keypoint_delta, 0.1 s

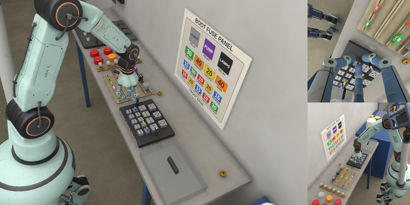R -67 781 855, 1 100 0, 90 -1 43, 20, tips 0 -18 147, 16 9 147, -15 9 147. Base. Camera 1753, 5 69 72, 100 -7 0

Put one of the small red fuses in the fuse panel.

R473505543499500502499500502t500500500i500500500m500500500
